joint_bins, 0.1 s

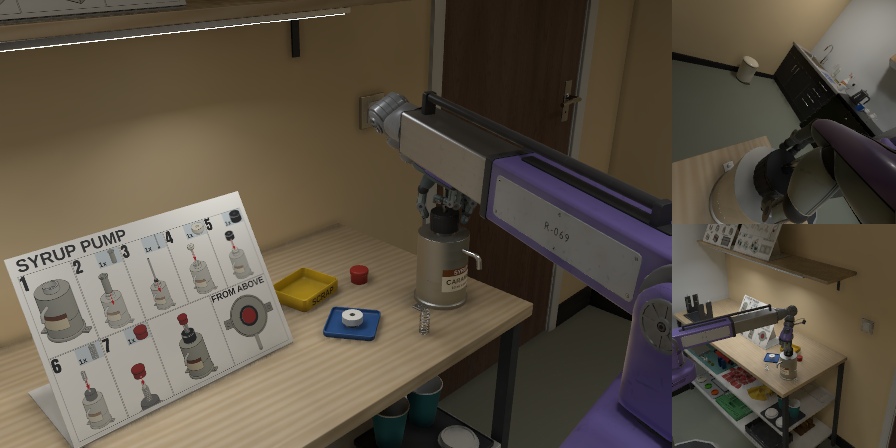R joints 24 93 239 -31 -115 122, 614 -357 189, 0 0 -100, -90 -44 0, 63, tips 15 9 122, 24 87 123, 6 87 123, -8 31 78, -18 32 70. Torso joints 707. Base. Camera -47 709 697, 61 -69 -39, -75 -66 -1

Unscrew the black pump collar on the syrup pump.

128 128 128 128 128 126 163 128 130 128 128 125 128 128 125 127 128 128 128 128 128 128 128 128 128 128
